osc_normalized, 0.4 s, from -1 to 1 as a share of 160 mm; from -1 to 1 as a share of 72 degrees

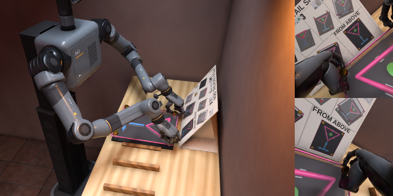R 555 -3 37, -1 2 -100, 99 -15 -1, 8, tips 17 30 107, 26 65 108, 6 44 68, -13 40 60. L 518 214 37, -1 0 -100, -99 -12 1, 10, tips 17 -27 107, 25 -63 108, 6 -44 67, -13 -41 60. Base. Camera 796 -938 1006, -29 75 -59, 93 37 1

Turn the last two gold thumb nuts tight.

[-0.003, 0.016, 0.003, -0.001, -0.003, -0.565, 1.00, -0.003, -0.006, 0.006, -0.001, 0.008, 0.009, 0.000, 0.000, -0.017, 0.000, 0.006, -0.005, 0.013, -0.002, -0.001, -0.005, -0.002, -0.559, 1.00, 0.006, 0.014, 0.003, 0.006, -0.018, 0.008, 0.000, 0.000, -0.012, -0.001, -0.001, -0.009, 0.000, 0.000, 0.000]
